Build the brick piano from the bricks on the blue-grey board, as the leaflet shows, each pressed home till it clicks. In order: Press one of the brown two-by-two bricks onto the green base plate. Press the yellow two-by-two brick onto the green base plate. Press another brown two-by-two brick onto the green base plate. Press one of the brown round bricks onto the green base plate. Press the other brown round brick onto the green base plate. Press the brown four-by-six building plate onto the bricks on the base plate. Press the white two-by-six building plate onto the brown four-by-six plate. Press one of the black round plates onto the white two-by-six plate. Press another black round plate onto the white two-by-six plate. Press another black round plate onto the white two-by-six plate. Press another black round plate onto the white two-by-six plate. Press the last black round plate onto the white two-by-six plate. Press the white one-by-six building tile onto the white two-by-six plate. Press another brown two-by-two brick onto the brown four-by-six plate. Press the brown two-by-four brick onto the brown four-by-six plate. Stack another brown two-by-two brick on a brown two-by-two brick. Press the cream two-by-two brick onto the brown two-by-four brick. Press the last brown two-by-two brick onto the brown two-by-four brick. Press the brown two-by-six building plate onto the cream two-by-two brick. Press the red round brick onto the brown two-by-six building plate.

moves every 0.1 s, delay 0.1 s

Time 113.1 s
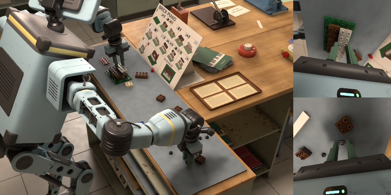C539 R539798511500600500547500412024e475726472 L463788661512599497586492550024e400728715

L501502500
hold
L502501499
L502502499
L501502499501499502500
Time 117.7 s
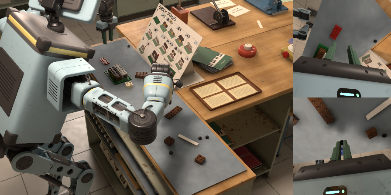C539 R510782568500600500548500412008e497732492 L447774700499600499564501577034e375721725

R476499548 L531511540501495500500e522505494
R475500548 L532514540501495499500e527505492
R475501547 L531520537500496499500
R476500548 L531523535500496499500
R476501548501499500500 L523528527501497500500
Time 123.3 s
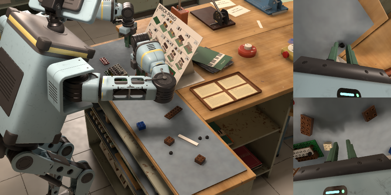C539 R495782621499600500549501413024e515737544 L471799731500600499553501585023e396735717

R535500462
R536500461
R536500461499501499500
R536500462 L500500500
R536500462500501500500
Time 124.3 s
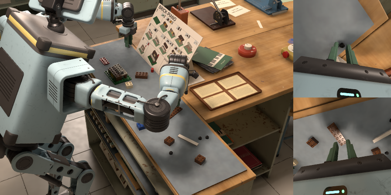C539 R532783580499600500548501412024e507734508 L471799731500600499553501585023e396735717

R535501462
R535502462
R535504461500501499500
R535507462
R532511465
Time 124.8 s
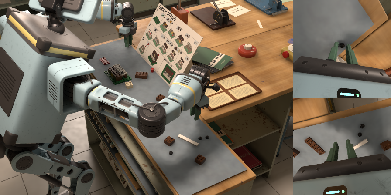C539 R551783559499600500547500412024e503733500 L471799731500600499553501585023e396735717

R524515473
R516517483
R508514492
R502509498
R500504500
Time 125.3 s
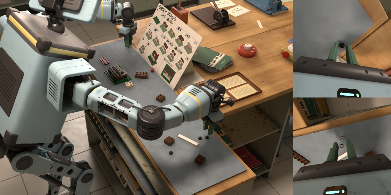C539 R563791547500600500547500412024e502735499 L471799731500600499553501585023e396735717

hold
hold
L500500500500500500476
hold
hold
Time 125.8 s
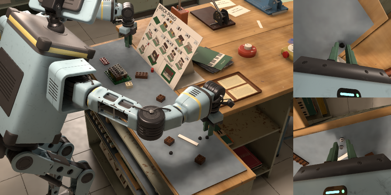C539 R563792547500600500547500412024e502735499 L471799731500600499553501585014e396735717

hold
hold
R500503500 L500494500
R500507500 L499487499
R500511500 L496476496
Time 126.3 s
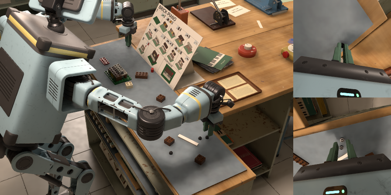C539 R563793547500600500547500412024e502735499 L471796731500600500553501585008e396734718

R500512500e501498501 L492467492500501500500
R500510500e501499501 L486463484500502500500e482479508
R500506500 L479464477500502500500
L474469472500503500500
R500501500 L471474468500503501500
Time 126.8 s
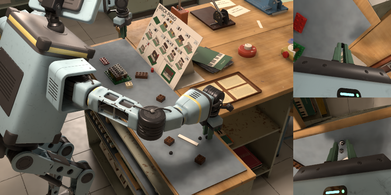C539 R563798547500600500547500412024e502736500 L462778721501600500556499583008e385725723

L470478466499503501500
L469482465499504501500e477492506
L468485463499504500500e477490505
L469487462500504500500
L470489461499505501500
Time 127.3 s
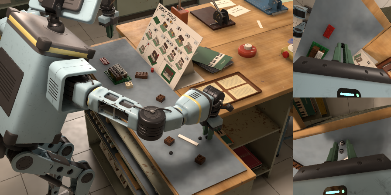C539 R563798547500600500547500412024e502736500 L445768701501600501562499579008e372720726

L470491460499505501500
L472493458499505501500
L474493456500505501500e500492499
L480495454500507501500e510490497
L487496451499508501500e520490495
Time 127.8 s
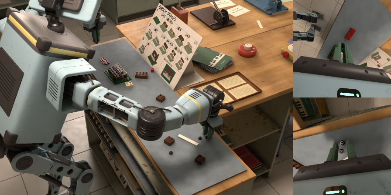C539 R563798547500600500547500412024e502736500 L431764678500600501570499572008e371717726

L502499453499509500500
L518502458499510500500
L533505467497510499500
L542508478497509498500
L546512487497507498500
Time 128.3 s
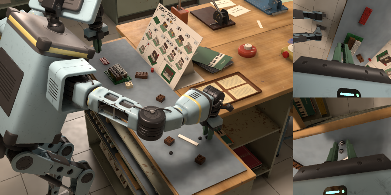C539 R563798547500600500547500412024e502736500 L439764659501600498580501560008e388715720

L547517492497506498500e528510487
L545523496497506497500
L540530498498505497500
L529532499498503497500
L516531500497502498500
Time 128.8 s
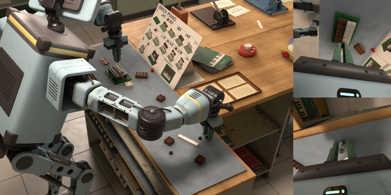C539 R563798547500600500547500412024e502736500 L463778655504600493586500550008e405725712

L507523502497501498500
L502514502498500498500
L500507501
hold
hold
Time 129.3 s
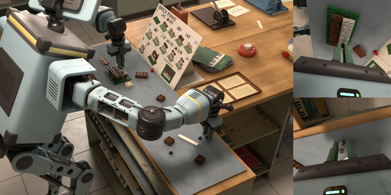C539 R563798547500600500547500412024e502736500 L465785656506599489587500550008e404730713

hold
L499501499
L497502498
L497503498
L498503499
L499503500
L500504500
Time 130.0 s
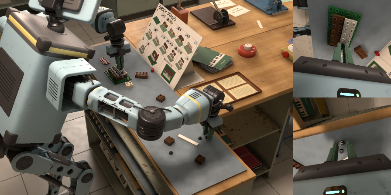C539 R563798547500600500547500412024e502736500 L464787655506599489587500550008e404730713

hold
L501503499
L501503498
L501503498
L501502499502500501500e506495496
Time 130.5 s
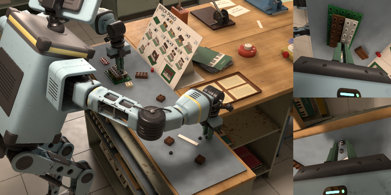C539 R563798547500600500547500412024e502736500 L464788655506599489587500550008e404731712

L501502499508500504500
L501502499510500506500
L500504499506500504500
L500506500
L499507501
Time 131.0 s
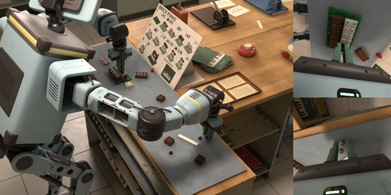C539 R563798547500600500547500412024e502736500 L465789654500600500587500550008e410728708

L499509501
L499511501
L500500501
hold
L500501500
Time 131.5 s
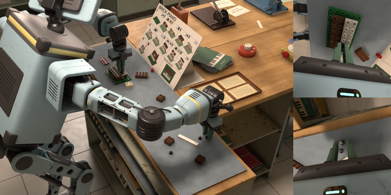C539 R563798547500600500547500412024e502736500 L465789654500600500587500550008e410729708

hold
hold
hold
R500500500500500500476 L499500500500500500510
hold
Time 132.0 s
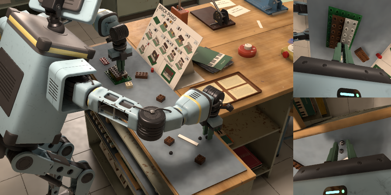C539 R563798547500600500547500412020e502736500 L465789654500600500587500550009e410729708

hold
hold
R500497500 L500497500
R499490501 L499490502
R495482506 L494483507
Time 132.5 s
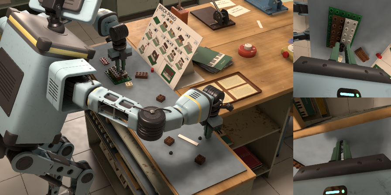C539 R563796547500600500547500412008e502736499 L464787655500600500587500550018e409728709

R488476515 L484480518
R480476524 L476482529
R473480532 L470487537e461492524
R469486536 L467491541e453493525
R467490538 L465494542e449497523
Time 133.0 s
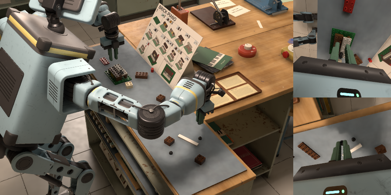C539 R553786559500600500547500412008e503734500 L453779669500600500587500550018e397724717

R467492539 L464497542e448499519
R466496539500499501500 L464500542
R466497538 L465500542
R466499539e510501521 L465500542
R466500540501499500500e510501523 L464500542
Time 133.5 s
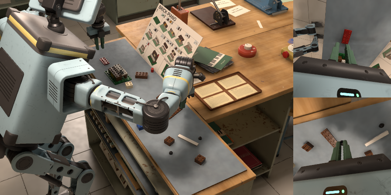C539 R533782582500600499548500412008e508734510 L432778694500600500587500550018e362725728

R467500539e510501525 L465501542
R467500539 L467503539
R467500539 L473506532
R467500538 L482507522
R466500538 L491508512
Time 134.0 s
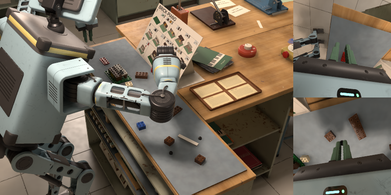C539 R516782601500600500548500412008e512736523 L417780712500600500587500550018e342727727

R466500539500499500500e506501541 L497507505
R467500539e504499542 L499504501
R467500539
R466500539
R466500538
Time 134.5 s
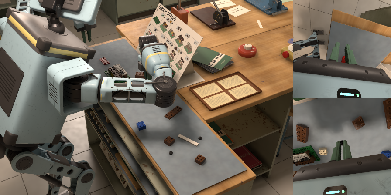C539 R496782625500600500549500413008e515737551 L415782714500600500587500550018e339728726

R466500539501499500500
R466500539501499499500e490499545
R466500538501499498500e487497545
R465499539502499497500e484497545
R465500538502500497500e481497544
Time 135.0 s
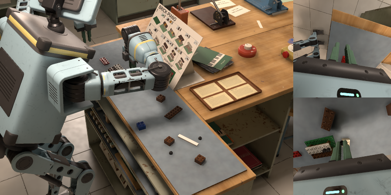C539 R479782644502600501550499413008e510737572 L415782714500600500587500550018e339728726

R466500538502500497500
R467501538503499497500
R468503535503499497500
R473505529502500497500
R481507521502500498500
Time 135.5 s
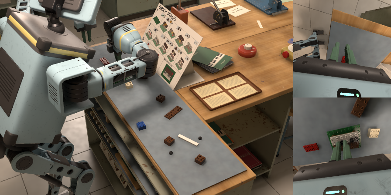C539 R459783665509600504550499414008e495736598 L415782714500600500587500550018e339728726

R490507511502500498500
R496506503
hold
R500501500
hold
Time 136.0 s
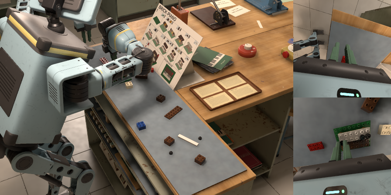C539 R456786668510599506550500414008e493738601 L415782714500600500587500550018e339728726

hold
R500501500
R499502500
R499502500
R500503500
R501503501
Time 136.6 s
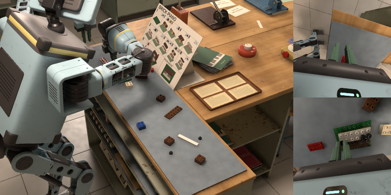C539 R456786668510599506550500414008e492738601 L415782714500600500587500550018e339728726

R502503501
R502503501499500502500
R501502501496500507500
R501502500495500510500e500503500
R500504500497500506500
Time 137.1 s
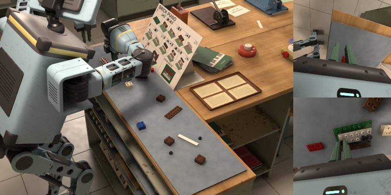C539 R457788669502600501550500414008e492739600 L415782714500600500587500550018e339728726

R500506500499500502500
R500507500
R500509500
R500500501
R500500500
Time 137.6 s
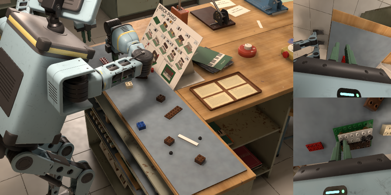C539 R457788669500600500550500414008e492740601 L415782714500600500587500550018e339728726

hold
hold
hold
hold
R500500500500500500516
hold
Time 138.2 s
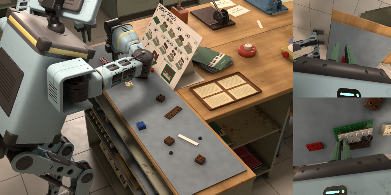C539 R457788669500600500550500414008e492740600 L415782714500600500587500550018e339728726

hold
hold
hold
R501496498
R503489496499500500500
R510486488
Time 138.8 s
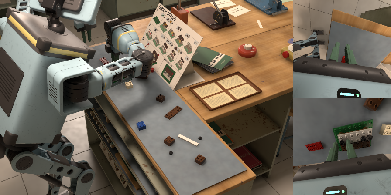C539 R457788668500600500550500414024e493740600 L415782714500600500587500550018e339728726

R518489477500499500500
R526494467500498500500
R531497461
R534499458499499500500e527499455
R534500458499498500500e524497453
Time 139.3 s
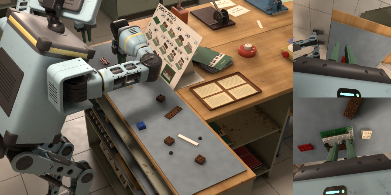C539 R470783652500600500552500415024e506738582 L415782714500600500587500550018e339728726

R534500458
R533500457500498500500
R533500458
R534500458499499500500
R534501458499498500500
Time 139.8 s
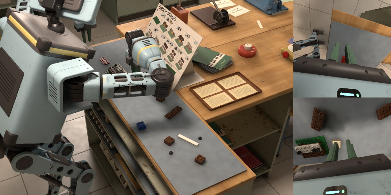C539 R487782631500600501555500416024e513739560 L415782714500600500587500550018e339728726

R533500458e503496450
R534500458499498500500e500495451
R534500458e497495452
R533500458500499500500
R534500458500498500500
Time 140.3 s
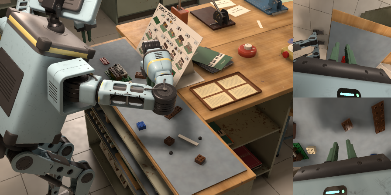C539 R507783606500600500558500418024e513737527 L415782714500600500587500550018e339728726

R533500458
R534500458499499500500
R534500458499498500500
R534500457
R534500458500499500500
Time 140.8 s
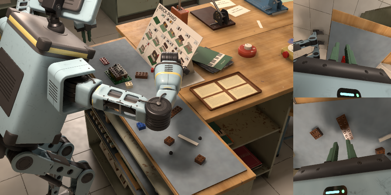C539 R524783585500600500560500420024e508736510 L415782714500600500587500550018e339728726

R534500458500499500500e487493475
R533501458500498499500e487494478
R533502458500498499500e488497481
R533506459e490497485
R533509459499499500500
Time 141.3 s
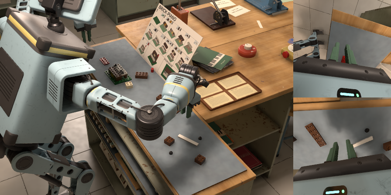C539 R544783559500600500563500422024e500733495 L415782714500600500587500550018e339728726

R528512465499498500500
R520517474
R512516484
R505512493500500499500
R501506499
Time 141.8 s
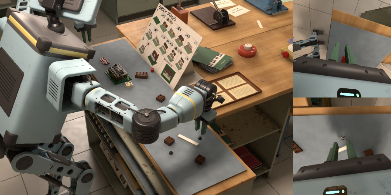C539 R555790545500600500564500423024e498734493 L415782714500600500587500550018e339728726

hold
hold
R500501501
R500505501
R499509501
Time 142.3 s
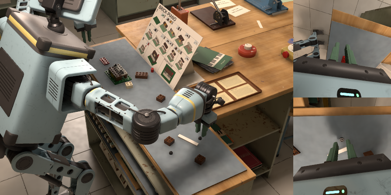C539 R555792545500600500564499423024e498734493 L415782714500600500587500550018e339728726

R499511500
R500511500
R500509500
R500506500
hold
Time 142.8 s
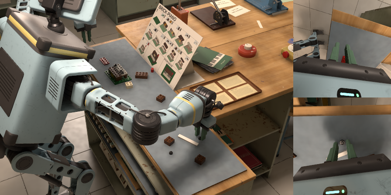C539 R555798545500600500564500423024e498735494 L415782714500600500587500550018e339728726

hold
hold
R500500500500500500476
hold
hold
hold
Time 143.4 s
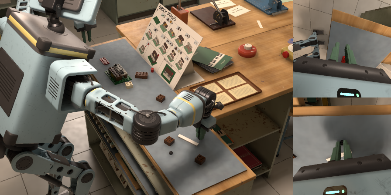C539 R555798545500600500564500423008e498735494 L415782714500600500587500550018e339728726

R500496501
R499488501
R494480507501497500500
R487474517500494501500
R479474527500491501500
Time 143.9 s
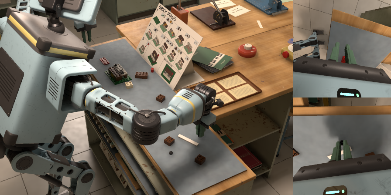C539 R553792547500600500566500425008e498734494 L415782714500600500587500550018e339728726

R473479535500489500500
R470485538500488500500e508497511
R469490540500487501500e510496514
R467493541500486501500e512500519
R466495542500486500500
